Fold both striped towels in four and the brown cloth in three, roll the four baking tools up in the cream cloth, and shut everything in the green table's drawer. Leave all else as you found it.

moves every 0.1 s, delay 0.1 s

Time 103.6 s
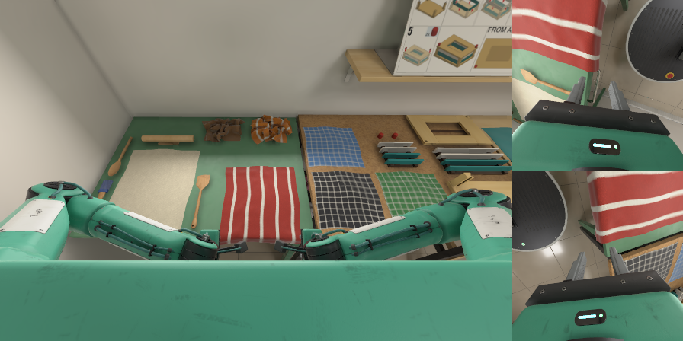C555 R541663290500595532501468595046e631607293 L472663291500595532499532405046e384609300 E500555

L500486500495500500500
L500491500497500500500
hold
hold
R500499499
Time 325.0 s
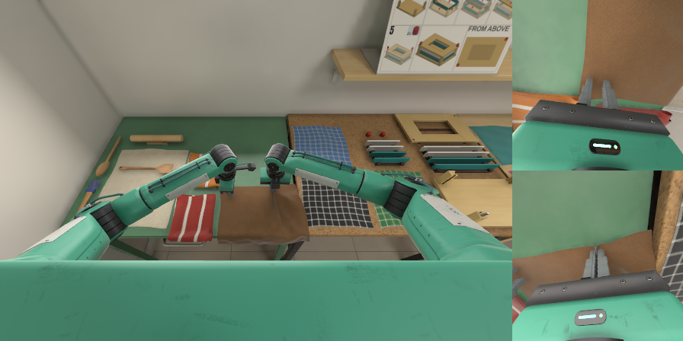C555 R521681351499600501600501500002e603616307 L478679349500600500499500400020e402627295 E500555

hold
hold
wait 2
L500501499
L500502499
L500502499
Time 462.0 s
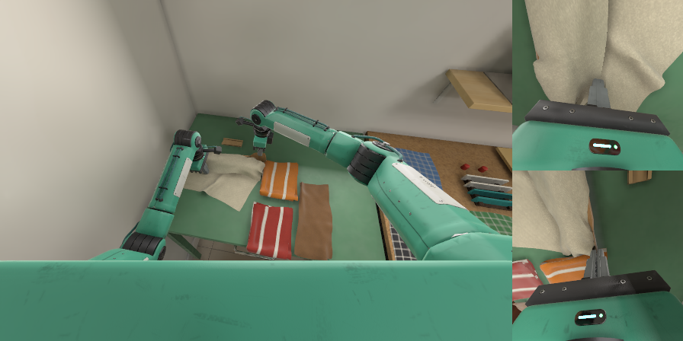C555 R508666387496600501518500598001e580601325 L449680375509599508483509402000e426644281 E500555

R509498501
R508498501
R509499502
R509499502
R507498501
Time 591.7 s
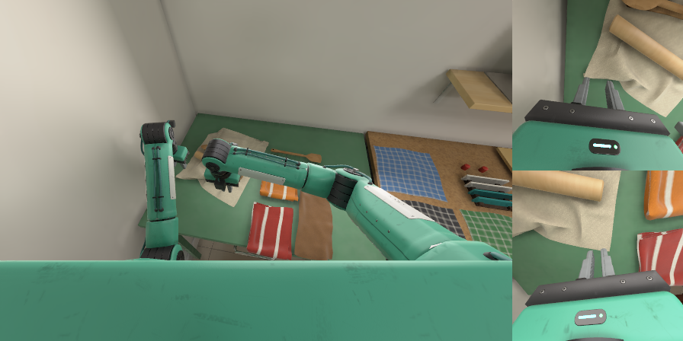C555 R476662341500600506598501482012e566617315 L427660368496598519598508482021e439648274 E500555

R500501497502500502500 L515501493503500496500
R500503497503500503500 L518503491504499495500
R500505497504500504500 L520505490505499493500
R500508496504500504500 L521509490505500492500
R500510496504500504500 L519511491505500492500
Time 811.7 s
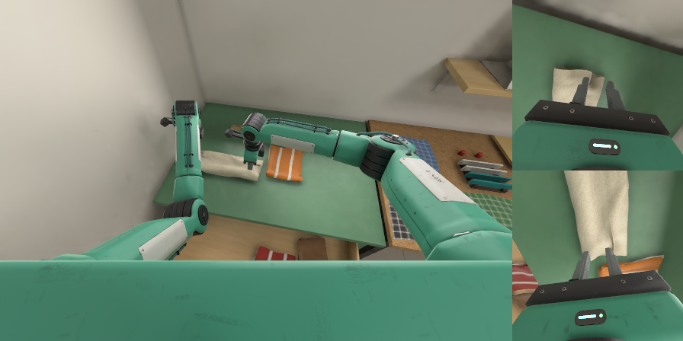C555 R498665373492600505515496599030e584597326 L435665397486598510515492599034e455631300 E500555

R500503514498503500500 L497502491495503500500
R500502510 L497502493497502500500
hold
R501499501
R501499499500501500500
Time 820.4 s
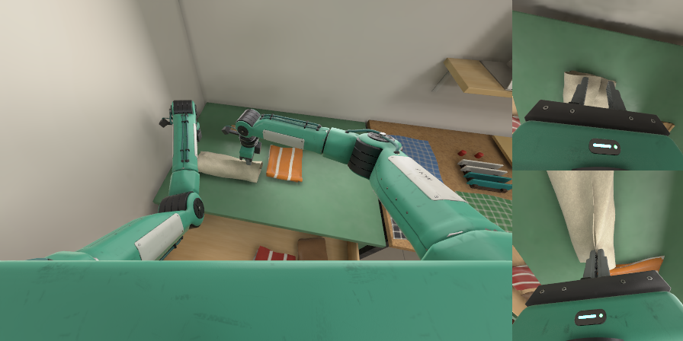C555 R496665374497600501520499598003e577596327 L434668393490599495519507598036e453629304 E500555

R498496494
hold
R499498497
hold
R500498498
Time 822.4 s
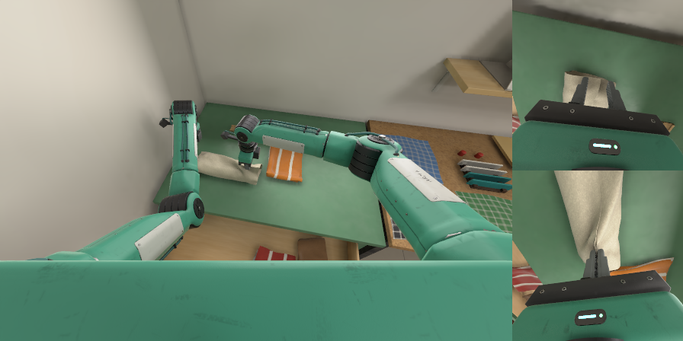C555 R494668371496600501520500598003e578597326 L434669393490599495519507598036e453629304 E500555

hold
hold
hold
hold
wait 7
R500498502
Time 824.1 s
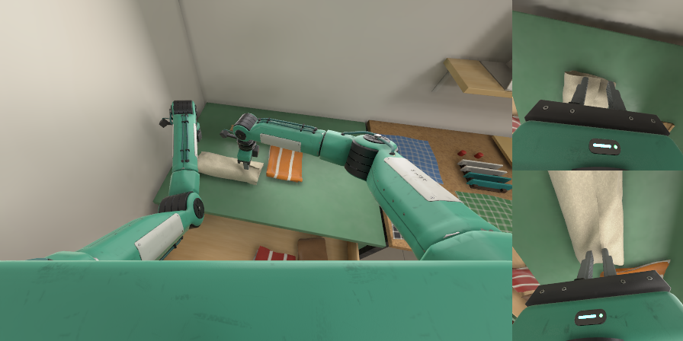C555 R494669373497600501520500598018e575597327 L434669393490599495519507598036e453629304 E500555

R500503499
R500501499
hold
hold
R501499500500500500514
R501499502
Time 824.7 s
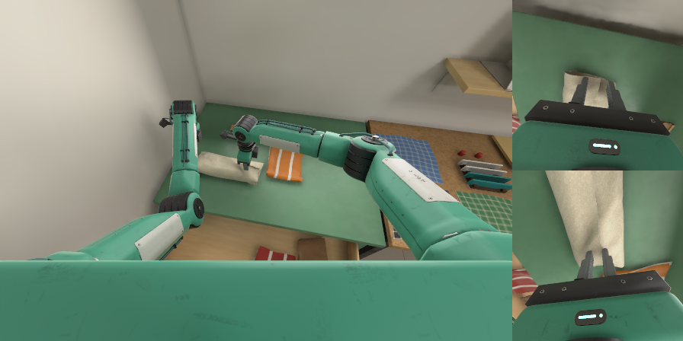C555 R493671373497600501520500598018e574598326 L434669393490599495519507598036e453629304 E500555

R501498502
R501498502
R501499502
R501500502
hold
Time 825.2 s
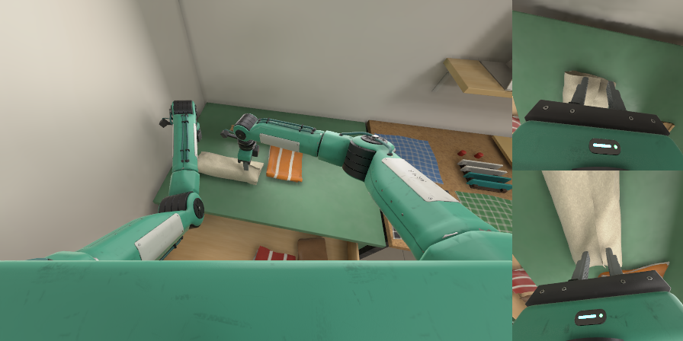C555 R494670375497600501520500598032e574598326 L434669393490599495519507598036e453629304 E500555

R501500499
R500501499
hold
R500500499
hold
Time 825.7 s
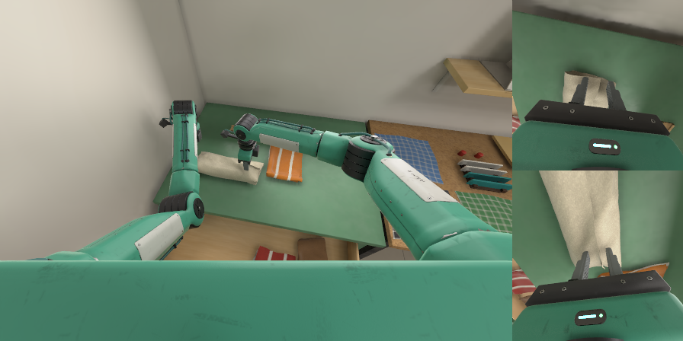C555 R494671375497600501520500598032e573598326 L434669393490599495519507598036e453629304 E500555

hold
R503497499500500500497
R505495499500500499500
R506495499499500498497
R507497499499500498497
R507499499500500499497
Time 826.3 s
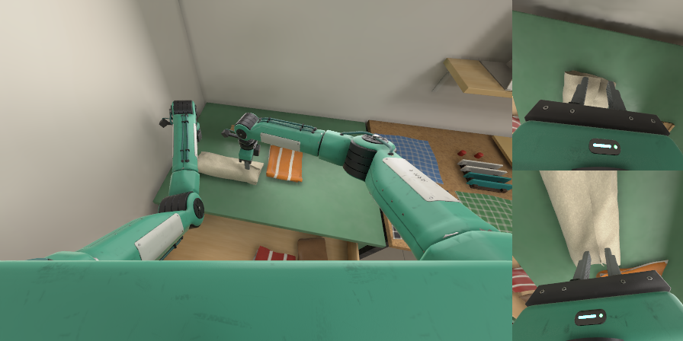C555 R495670375499600500520500598027e574597327 L434669393490599495519507598036e453629304 E500555

R507500498500500500497
R506502498500500500497
R504503498500500500496
R502505498
R501505498
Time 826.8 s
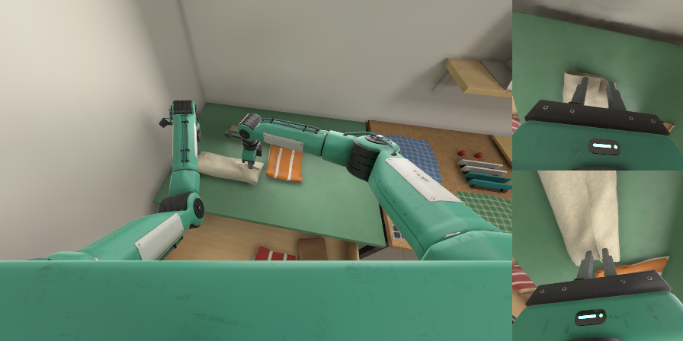C555 R498671375499600500520500598019e577598326 L434669393490599495519507598036e453629304 E500555

R500503499
R500500499
hold
hold
R500500500502500499500
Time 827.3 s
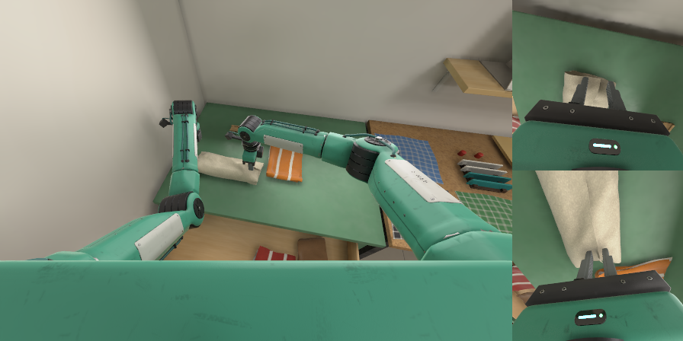C555 R499673375500600500520500598019e576599326 L434669393490599495519507598036e453629304 E500555

R500502500504500499500
R499502500505500499500
R500502500505500499500
R500501500503500499500
hold
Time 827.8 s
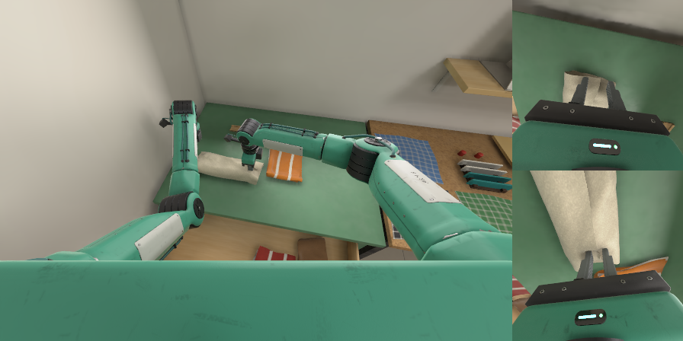C555 R498674375501600507520493598019e577599326 L434669393490599495519507598036e453629304 E500555

hold
hold
R500499499
R500499499498500501497
R500500499493500501500
R500500498492500501497
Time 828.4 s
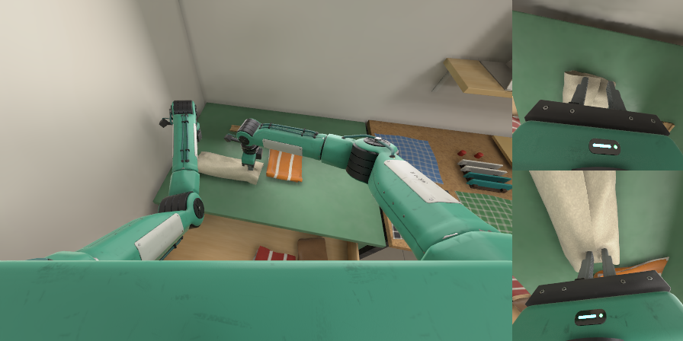C555 R498674375501600504520496598016e576599326 L434669393490599495519507598036e453629304 E500555

hold
R500499497499500501497
hold
R500499497500500500497
R500499497
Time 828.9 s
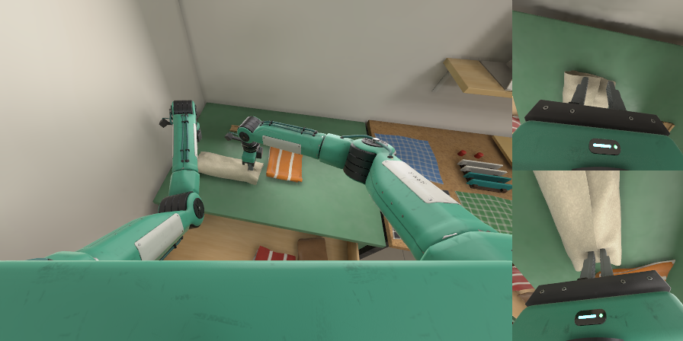C555 R498674375500600498520502598005e575599326 L434669393490599495519507598036e453629304 E500555

R500499497500500500497
R500498497
R500498497
hold
hold
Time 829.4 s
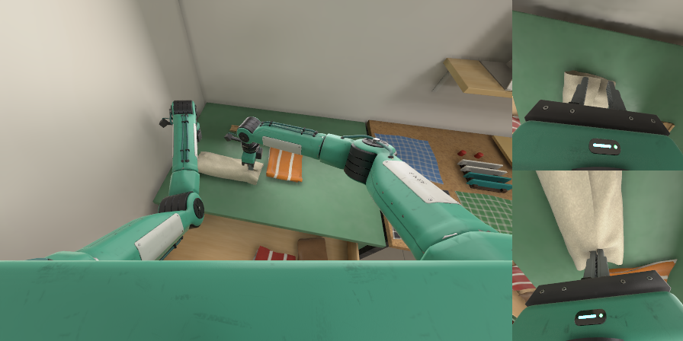C555 R498674374500600498520502598001e575600325 L434669393490599495519507598036e453629304 E500555

R500499499500500500507
hold
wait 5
R500498498
R500497498501500500500
R500495497e501496502
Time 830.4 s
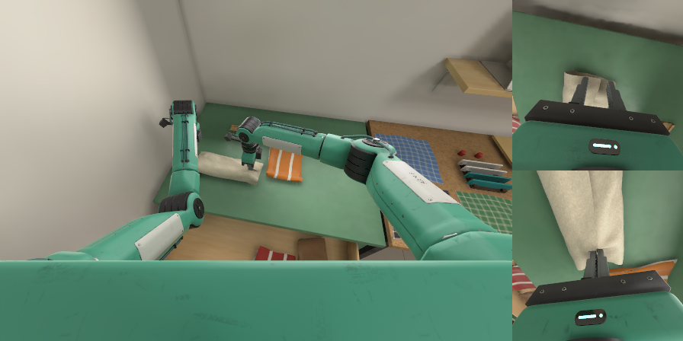C555 R498674373500600498520502598002e575600325 L434669393490599495519507598036e453629304 E500555

R500494497
R499492497
R499492496
R499492495501500500500
R499492495
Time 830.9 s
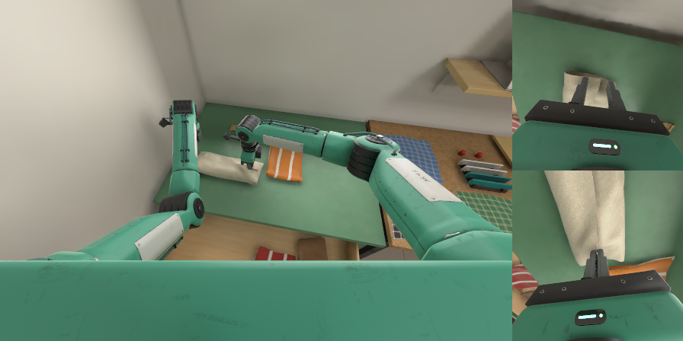C555 R497670372500600499520501598002e577597326 L434668393490599495519507598036e453629304 E500555

R499492496
R499493497
R499495497
R500496498501500500500
hold
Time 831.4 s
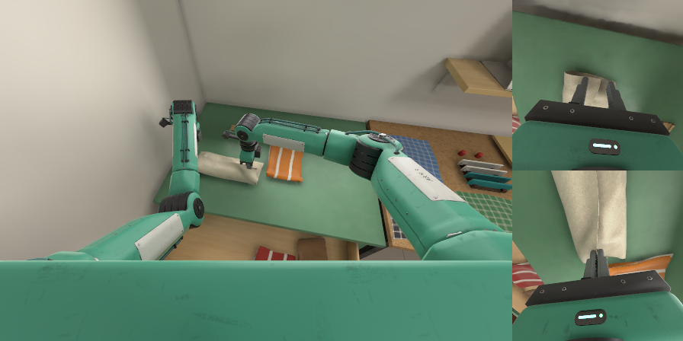C555 R497667371500600500520500598002e578597327 L434668393490599495519507598036e453629304 E500555

hold
R500499499
hold
R500499498500500500506
R500497498
R500496497
R499494495501500500500
R499493493
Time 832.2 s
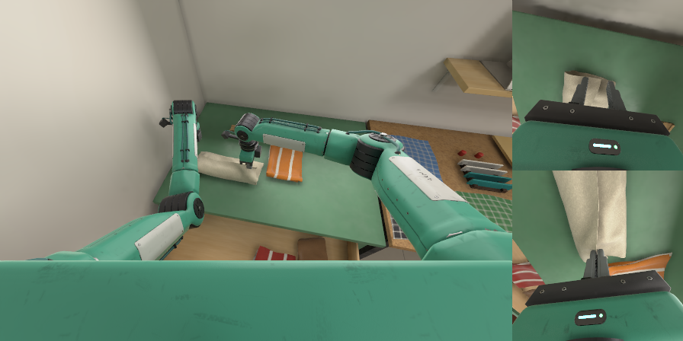C555 R497667370500600500520500598001e578596327 L434668393490599495519507598036e453629304 E500555

R498492492501500500500
R497491491502500500500
R497492489
R497494488502500501500
R496495488502500501500
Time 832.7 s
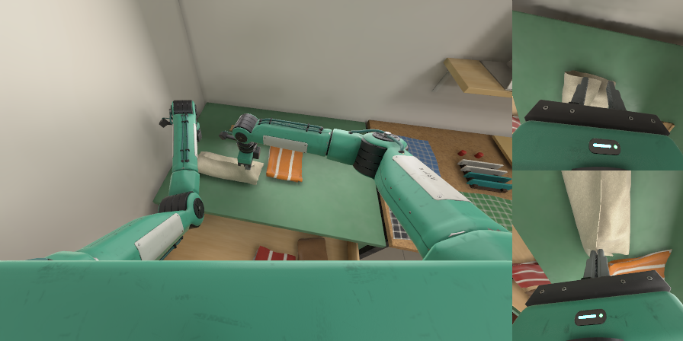C555 R495663366500600503520497598001e581596327 L434668393490599495519507598036e453629304 E500555

R496496488502500501500
R496497488502500501500
R496497488502500501500
R496498489502500501500
R497499490502500501500e499499501
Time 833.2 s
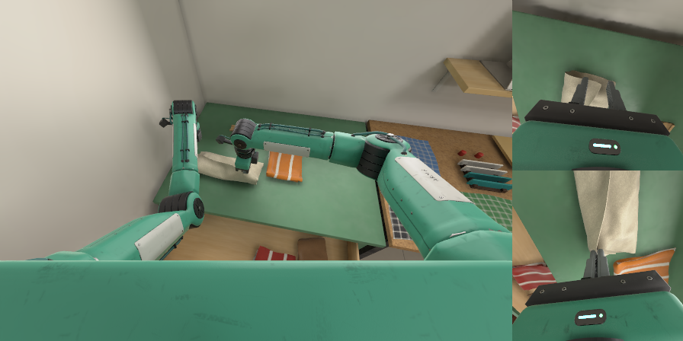C555 R493661360498600507520493598001e582596326 L434668393490599495519507598036e453629304 E500555

R498499493
R498498495
hold
hold
hold
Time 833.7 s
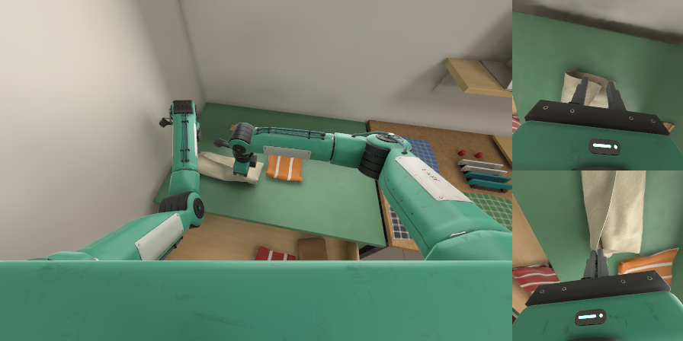C555 R492661357497600509520492598001e582596326 L434668393490599495519507598036e453629304 E500555

R501499499501500500500
R500499498 L501499499500501500497
R500500497 L503499498500502500500
R500500495501500500500 L505498496500504500497
R500501494 L508497495501506499497
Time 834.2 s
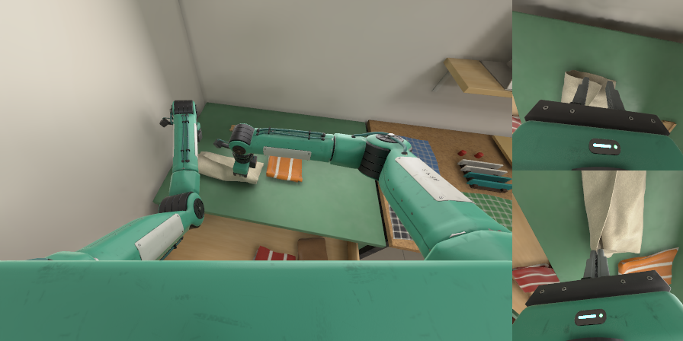C555 R492661357497599510520491598001e583596326 L435668392490599495522507597032e453629303 E500555

R500501493502500501500 L510497495501508498496
R499502492 L511497494501509498500
R499502491502501500500 L512497493501510499500
R499502491502501500500 L513497493502510498500
R499502492502500500500 L512497494502510498500
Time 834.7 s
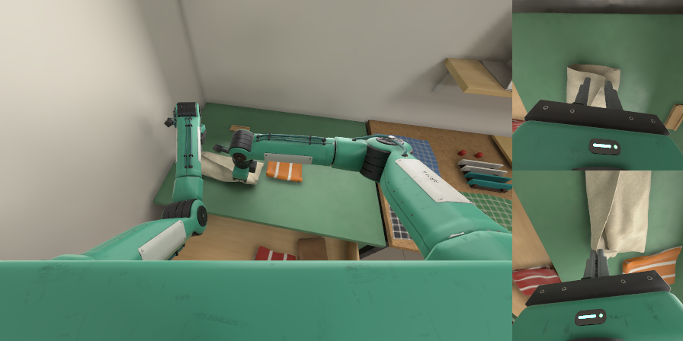C555 R491662353497599513521488597001e583597325 L440667390492600498537505593028e455632300 E500555

R500502493502500501500 L511498494501509498500
R500501494 L509498495500507499500
R500500496501500500500 L507497497500505499500
R500500497 L504498498
hold
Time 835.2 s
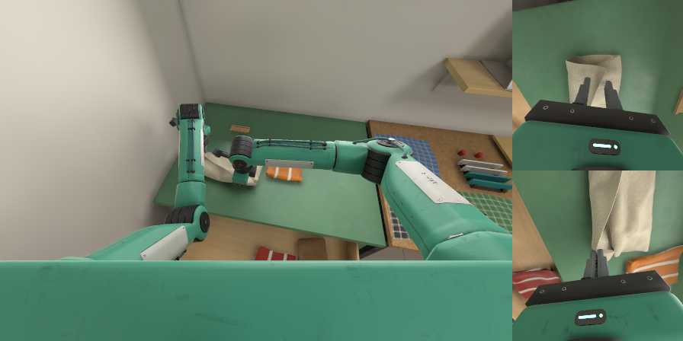C555 R491663351496599515521486597001e584599325 L445666388494600501549502587028e456634297 E500555

hold
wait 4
L502499498501501500497
L503499497
L505499496500502500496
L507499495500502500500
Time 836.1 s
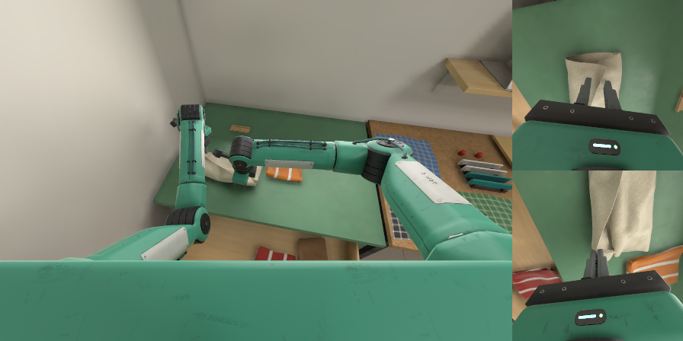C555 R491664351496599515521486597001e584599325 L446667387495600501550502587021e457634296 E500555

R500499499 L509500495500503499500
L510500494500504499500
L510501494500505499500
L509503493500505499500
L506506495499504499500
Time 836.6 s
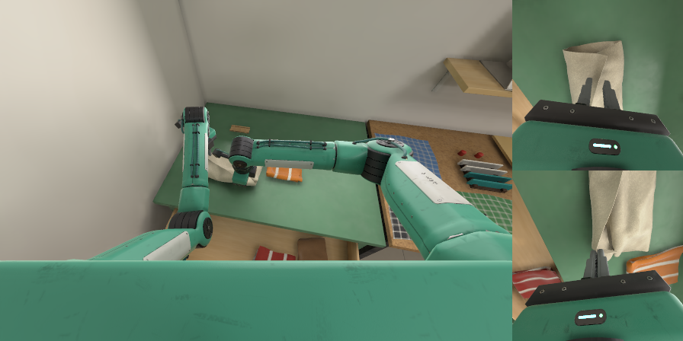C555 R491664351496599515521486597001e584599325 L451667385496600501556501583022e459636294 E500555

L503509497
L501509498500501500500
L501507498
L500505499
L500504499
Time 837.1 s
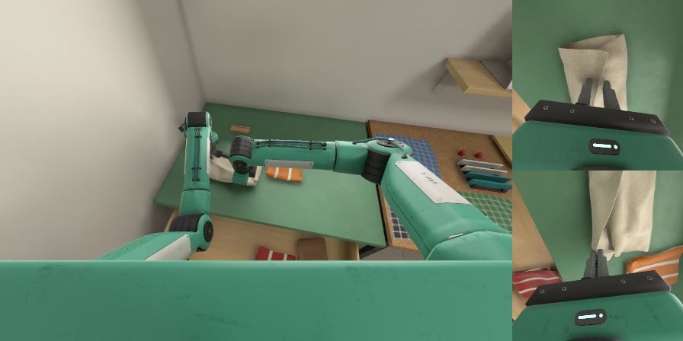C555 R491664351496599515521486597001e584599325 L452672384497600501558501581022e459637292 E500555

hold
hold
hold
L500500499500500500497
L500498498
L500498498501500500497
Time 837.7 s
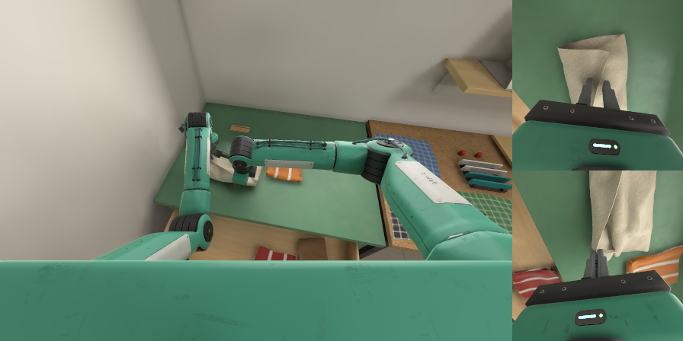C555 R491664351496599515521486597001e584599325 L452672384496600501558502581018e459637292 E500555

L499498498
L499499498500500500497
L499499498
R500499499 L499499498500500500497
hold
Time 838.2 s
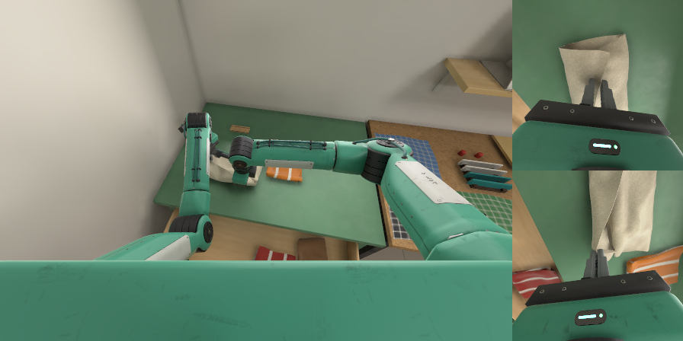C555 R491664351496599515521486597001e584599325 L452672384496600501558501581009e459637291 E500555

L499499498500500500497
L499499497
L499499497500500500497
hold
hold
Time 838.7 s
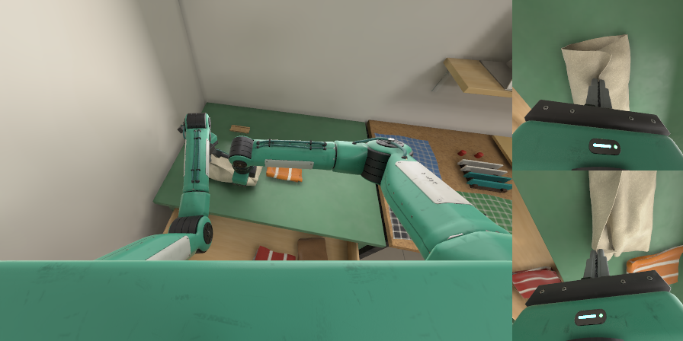C555 R491664351496599515521486597001e584599325 L451672383496600501558501581002e459638291 E500555

L500499499500500500507
hold
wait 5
L500498498
L500496497501499500500
L499495497501498500500
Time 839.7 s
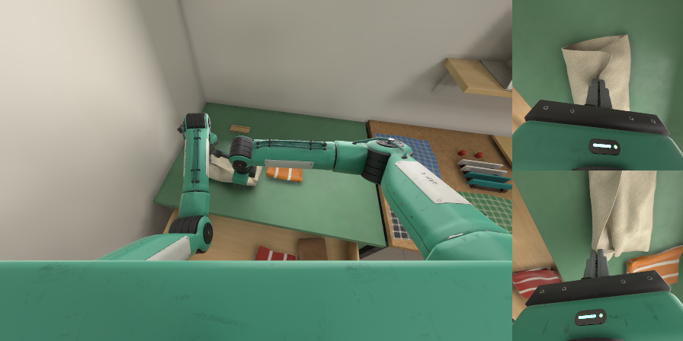C555 R491664351496599515521486597001e584599325 L451672383497600501558501581002e459638290 E500555

L499494496501497500500
L499493495501497500500
L500492495501497499500
L499492495501497499500
L499492495501496500500
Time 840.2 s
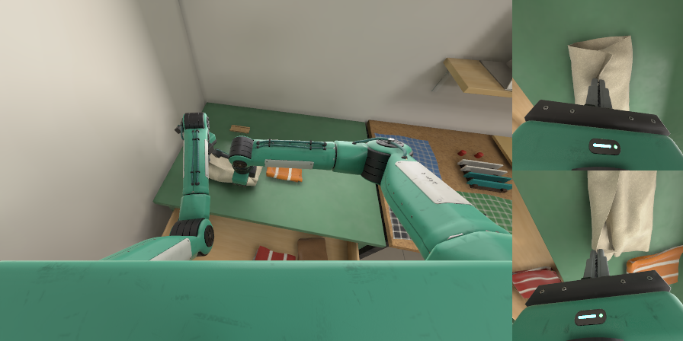C555 R491664351496599515521486597001e584599325 L451669381497600503554499584002e460639289 E500555

L499493495501496500500
L499494495
L499495496501498500500
hold
L500497499
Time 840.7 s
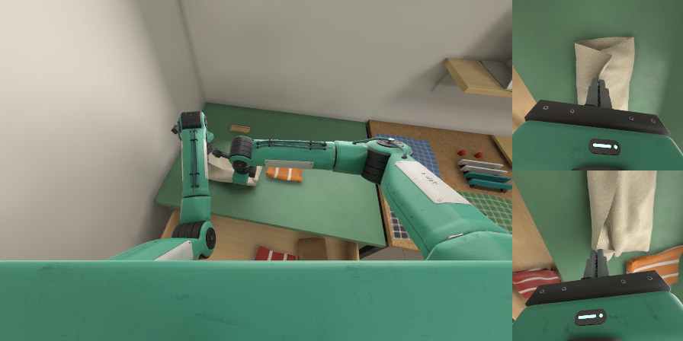C555 R491664351496599515521486597001e584599325 L450666379497600505549497587002e461639287 E500555

L500498499
hold
hold
hold
R500499499501500500500 L499497497501499499506
R500499498 L498495495501497499500
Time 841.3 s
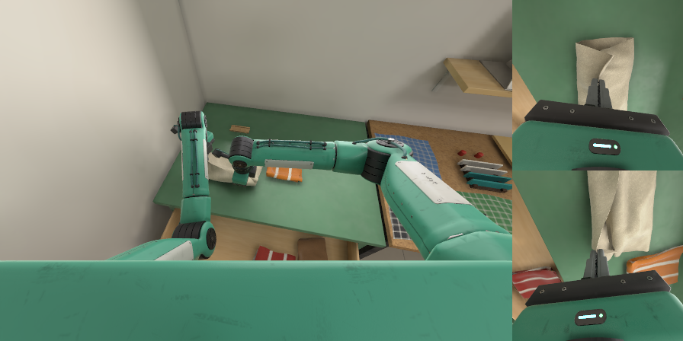C555 R491664351496599515521486597001e584599325 L450665379497600505549497587002e461639287 E500555

R500500497501500500500 L497493493502495499500e496504495
R500501497502500500500 L497492491504494499500e492506492
R500502496503500500500 L495493487505493499500e491509487
R500503495503500499500 L494494484505492498500e495510484
R500504494503500499500 L494497482505492498500e493511482
